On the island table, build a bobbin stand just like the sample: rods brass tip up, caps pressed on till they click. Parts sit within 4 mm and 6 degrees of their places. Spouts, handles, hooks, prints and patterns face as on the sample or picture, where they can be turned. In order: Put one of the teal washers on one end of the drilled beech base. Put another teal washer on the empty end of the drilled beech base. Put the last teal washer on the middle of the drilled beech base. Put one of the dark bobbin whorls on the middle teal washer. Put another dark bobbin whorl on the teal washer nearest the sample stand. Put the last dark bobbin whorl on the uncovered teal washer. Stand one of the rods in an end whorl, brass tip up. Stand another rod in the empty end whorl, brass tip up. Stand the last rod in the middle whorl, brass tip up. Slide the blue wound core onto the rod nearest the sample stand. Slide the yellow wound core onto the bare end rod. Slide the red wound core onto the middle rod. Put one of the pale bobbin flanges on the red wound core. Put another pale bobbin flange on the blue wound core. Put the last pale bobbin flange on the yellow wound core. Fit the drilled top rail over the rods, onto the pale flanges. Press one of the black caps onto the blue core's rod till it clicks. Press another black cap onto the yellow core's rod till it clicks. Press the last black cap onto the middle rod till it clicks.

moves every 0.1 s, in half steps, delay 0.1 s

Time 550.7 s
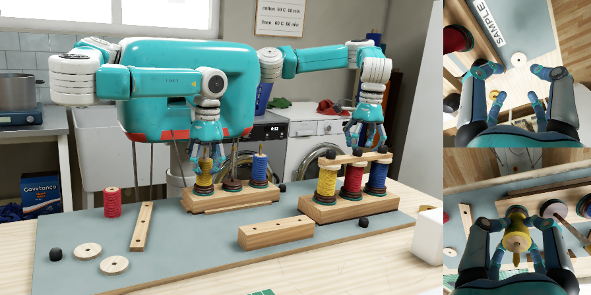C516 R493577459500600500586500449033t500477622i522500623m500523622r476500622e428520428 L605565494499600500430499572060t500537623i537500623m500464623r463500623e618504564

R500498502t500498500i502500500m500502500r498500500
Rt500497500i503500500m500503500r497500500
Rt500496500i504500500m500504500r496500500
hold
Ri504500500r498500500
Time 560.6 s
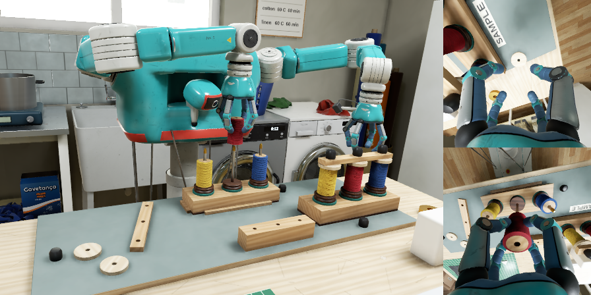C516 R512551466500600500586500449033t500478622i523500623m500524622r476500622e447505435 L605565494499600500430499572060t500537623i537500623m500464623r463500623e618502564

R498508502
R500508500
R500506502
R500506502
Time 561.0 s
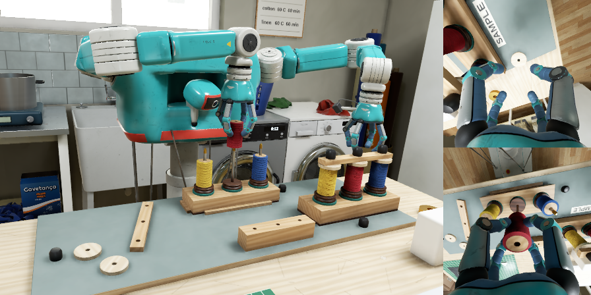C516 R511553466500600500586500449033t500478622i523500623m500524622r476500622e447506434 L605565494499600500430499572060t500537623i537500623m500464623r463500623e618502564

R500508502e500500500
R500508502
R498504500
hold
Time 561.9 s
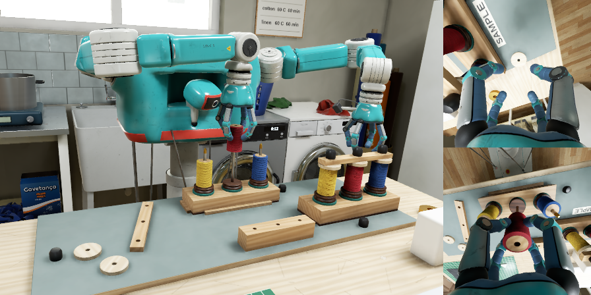C516 R511556467500600500586500449033t500478622i523500623m500524622r476500622e447507434 L605565494499600500430499572060t500537623i537500623m500464623r463500623e618502564

R500526502
R500544502
R498554502m501479490r522500489
R498556502
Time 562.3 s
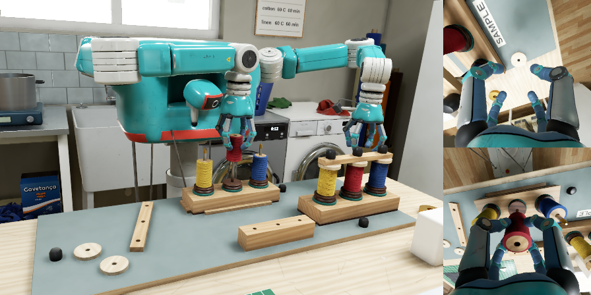C516 R512563467500600500586500449033t500478622i523500623m500524622r476500622e447511434 L605565494499600500430499572060t500537623i537500623m500464623r463500623e618502564

R500552502
R500544502
R500530502
R498518502
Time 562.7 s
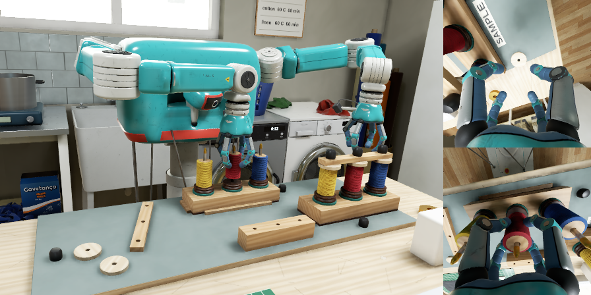C516 R511575467500600500586500449033t500478622i523500623m500524622r476500622e447518434 L605565494499600500430499572060t500537623i537500623m500464623r463500623e618502564

R500508502t500507497i488500495m501489496r512500495
R500502502t500499500i499500500m500499500r501500500
Rt500498500i501500500m500501500r499500500
Rt500498500i503500500m500503500r497500500
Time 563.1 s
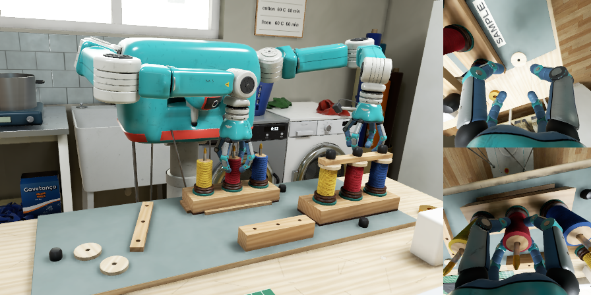C516 R511577467500600500586500449036t500476623i524500623m500525623r475500623e447520434 L605565494499600500430499572060t500537623i537500623m500464623r463500623e618502564

Rt500497500i503500500m500504500r497500500
Rt500497500i504500500m500504500r496500500
Rt500497500i504500500r497500500
Rt500497500m500501500
R500492502i502500500m500501500
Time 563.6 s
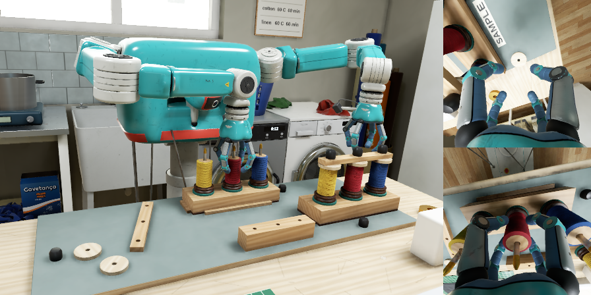C516 R511577467500600500586500449044t500473623i528500623m500529623r471500623e447520434 L605565494499600500430499572060t500537623i537500623m500464623r463500623e618502564

R498482502t500498500i502500500r499500500
R498464500t500492500i507500500m500507500r493500500
R496440496500502500500i507500500
R488424486
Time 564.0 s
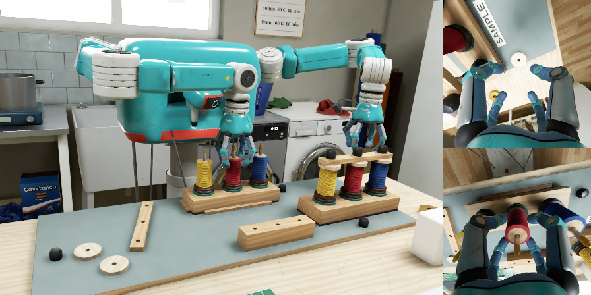C516 R511573467500600500586500449048t500469623i531500623m500531623r469500623e447518434 L605565494499600500430499572060t500537623i537500623m500464623r463500623e618502564

R479418471500504500500
R465428455500508500500
R452446437500512500500e438466480
R442468425500514500500
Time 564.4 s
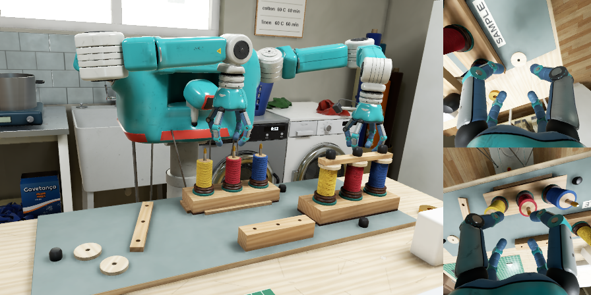C516 R506556459501600500583500445060t500463623i536500623m500537623r464500623e441509431 L605566494499600500430499572060t500537623i537500623m500464623r463500623e618502564

R438486420500514500500
R438502418500514502500
R440514418500514502500
R440524418500516500500
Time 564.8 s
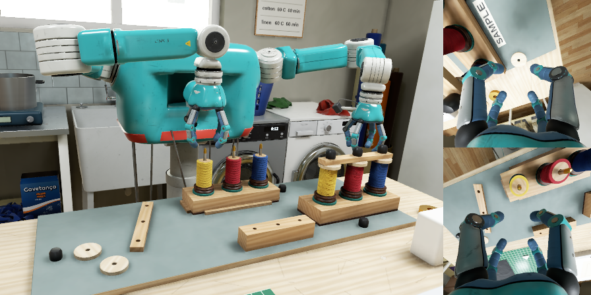C516 R494553443500600500578500437060t500463623i537500623m500537623r464500623e423507427 L605565494499600500430499572060t500537623i537500623m500464623r463500623e618503564

R442530421500516500500
R442534423500514500500
R444538425498512500500
R444540425498514500500
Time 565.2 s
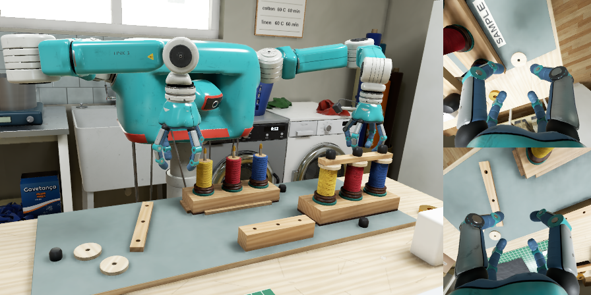C516 R479562422500600501569500428060t500463623i537500623m500537623r464500623e408511426 L605565494499600500430499572060t500537623i537500623m500464623r463500623e618503564

R444540425500514500500e458514505
R446542427500514500500e466512505
R446544427500514500500
R448548429498512500500
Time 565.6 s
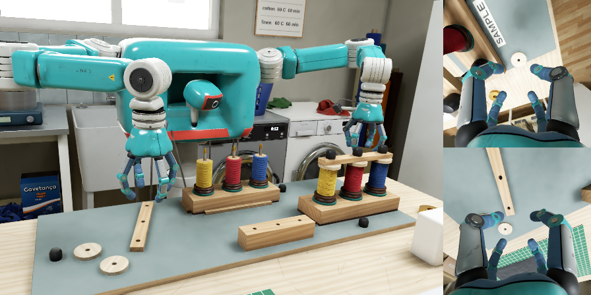C516 R466571405500600501561501421060t500463623i537500623m500537623r464500623e399515427 L605565494499600500430500572060t500537623i537500623m500464623r463500623e618503564

R450554433498512500500
R459556445500510500500
R473558461500508500500
R485550480
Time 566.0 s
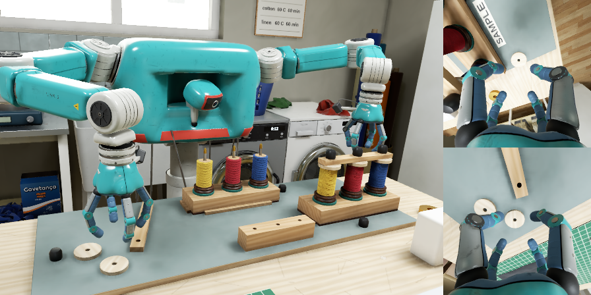C516 R456584392500600501554501416060t500463623i537500623m500537623r464500623e395521428 L605565494499600500430499572060t500537623i537500623m500464623r463500623e618502564

R492532494
R498516500
hold
R500498502
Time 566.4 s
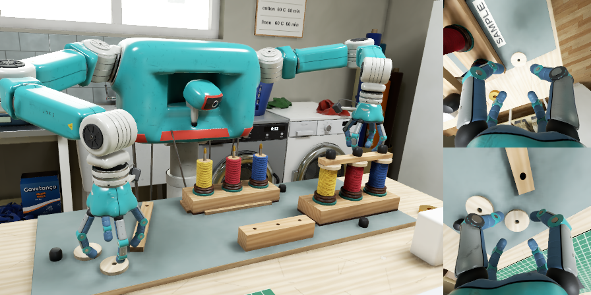C516 R455591390499600500553501415060t500463623i537500623m500537623r464500623e395525429 L605565494499600500430499572060t500537623i537500623m500464623r463500623e618502564

hold
hold
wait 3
R500510500
R498524500
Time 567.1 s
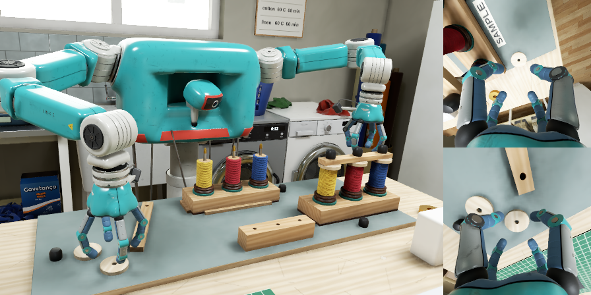C516 R455591390500600500553500415060t500463623i537500623m500537623r464500623e395525429 L605565494499600500430499572060t500537623i537500623m500464623r463500623e618502564

R498532502
R498530502
R500522502
R500512502
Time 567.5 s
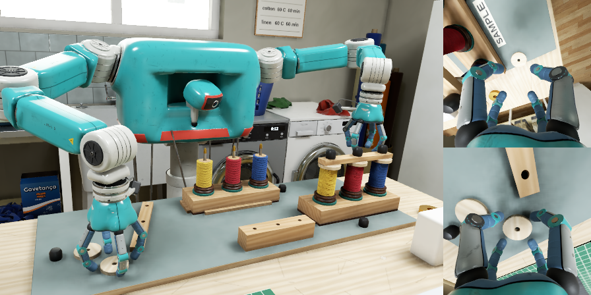C516 R454598390499600500553501415060t500463623i537500623m500537623r464500623e396529429 L605565494499600500430499572060t500537623i537500623m500464623r463500623e618503564

hold
hold
Rm500500501
Rr499500501
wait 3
R498500502t500503500i496500500m500496500r504500500
Rt500504500i495500500m500495500r505500500
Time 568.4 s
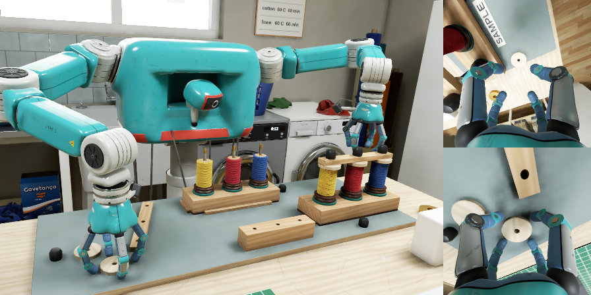C516 R455599390500600500553500415060t500463623i537500623m500536623r464500623e396530429 L605565494499600500430500572060t500537623i537500623m500464623r463500623e618503564

Rt500504500
R498500502t500504500i495500500m500495500r505500500
Rt500504500i495500500m500495500r505500500
Rt500504500i495500500m500494500r505500500
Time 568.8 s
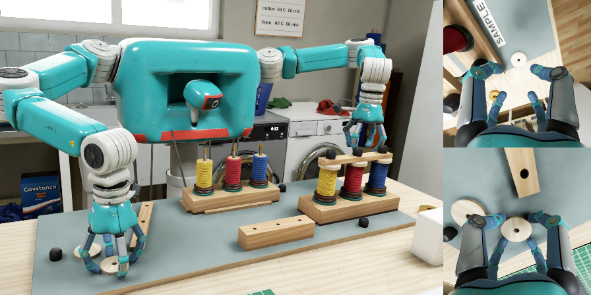C516 R455599389500600500553500415054t500467623i532500623m500535623r468500623e396530429 L605565494499600500430499572060t500537623i537500623m500464623r463500623e618503564

Rt500504501i498500500r501500500
Rt500499501i501500500
Rt500498500m500494500
Rm500494500
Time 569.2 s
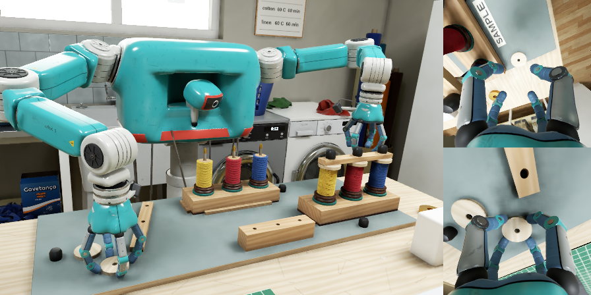C516 R455599389500600500553500415049t500470624i530500623m500532624r469500624e396530429 L605565494499600500430499572060t500537623i537500623m500464623r463500623e618502564

Ri499500500
Rm500493500
Rm500492499
hold
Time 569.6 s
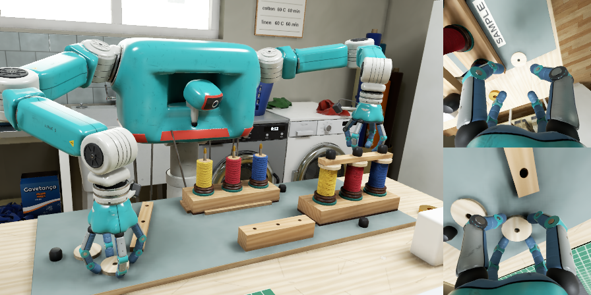C516 R455599389500600499553500415049t500468623i531500624m500530624r469500624e396530429 L605565494499600500430499572060t500537623i537500623m500464623r463500623e618502564

Rt500501500m500496499r502500500
Rt500509498i487500496m500485495r513500496
Rt500517494i476500490m500474488r524500490
Rt500521491i469500485m500467483r530500485
hold
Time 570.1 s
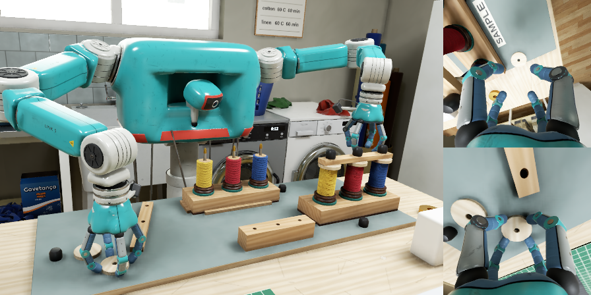C516 R455599389500600500553500415045t500470623i529500623m500528624r471500623e396530429 L605565494499600500430499572060t500537623i537500623m500464623r463500623e618503564

Ri471500486m500469484
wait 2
R498492504
R500482506
R512466514e496480500
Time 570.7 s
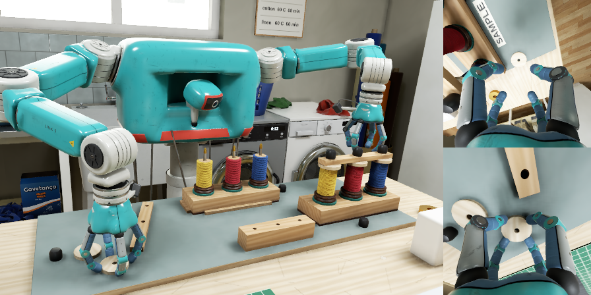C516 R454599390499600500553500415043t500471622i529500623m500527623r472500622e396529429 L605565494499600500430499572060t500537623i537500623m500464623r463500623e618503564

R523456529e502474496
R535450547
R542446561
R550438569
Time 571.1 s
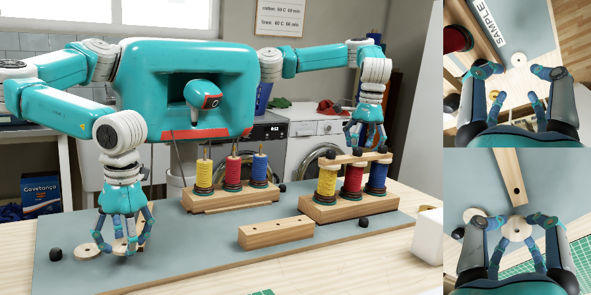C516 R459591396500600500553500415043t500471622i529500623m500527623r472500622e396525428 L605566494499600500430499572060t500537623i537500623m500464623r463500623e618502564

R554438573
R558438575
R558442577500500500500
R558444577
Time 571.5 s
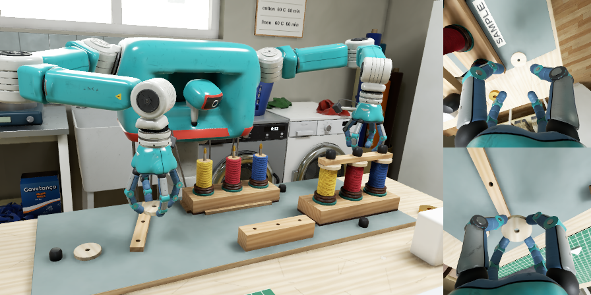C516 R470579409500600500553500415043t500471622i529500623m500527623r472500622e401520427 L605565494499600500430499572060t500537623i537500623m500464623r463500623e618502564

R558446579e554474495
R560450580e560470498
R560454580e566476500
R562456584500500500500
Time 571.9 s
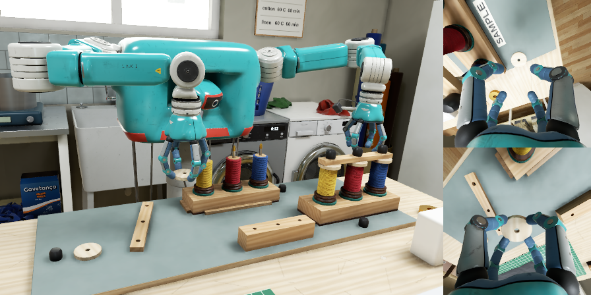C516 R485566428500600500553500415043t500471622i529500623m500527623r472500622e413514426 L605565494499600500430500572060t500537623i537500623m500464623r463500623e618502564

R562458584
R564460582
R562466582
R556470573
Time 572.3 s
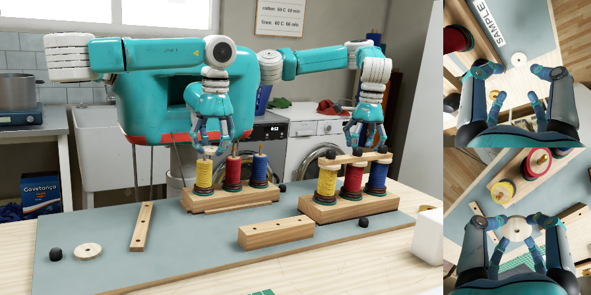C516 R499557447500600500553500415043t500471622i529500623m500527623r472500622e430510428 L605565494500600500431500572060t500537623i537500623m500464623r463500623e618504564

R546476561
R531486543
R517494526
R508496512
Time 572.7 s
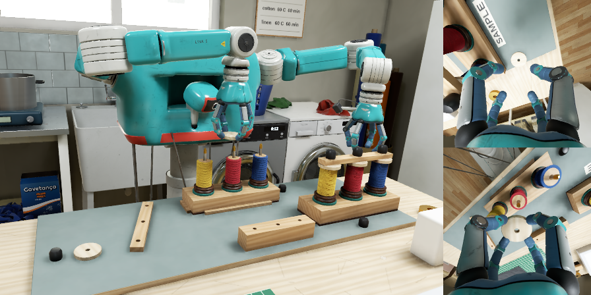C516 R510553460500600500553500415043t500471622i529500623m500527623r472500622e443506433 L605565494499600500430500572060t500537623i537500623m500464623r463500623e618504564

hold
hold
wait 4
R500500502
R500504504
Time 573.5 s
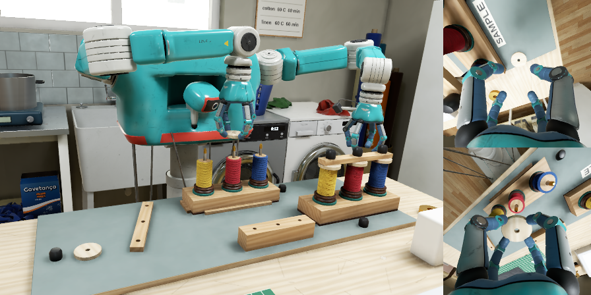C516 R511553461500600500553500415043t500471622i529500623m500527623r472500622e444506433 L605565494499600500430499572060t500537623i537500623m500464623r463500623e618504564

R500506508
R500506508
R500506508
R500506508
